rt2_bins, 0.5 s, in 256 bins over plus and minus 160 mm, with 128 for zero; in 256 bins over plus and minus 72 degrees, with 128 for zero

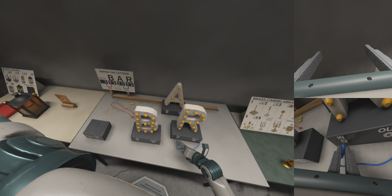R 472 -81 51, 58 53 -62, 17 -82 -54, 11. L 373 464 838, 98 -21 -7, -21 -98 -6, 128. Base. Camera 128 32 781, 66 26 -71, 37 -93 0

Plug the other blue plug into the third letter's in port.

0 141 131 128 128 128 128 255 127 128 128 128 128 128 0 128 128 128
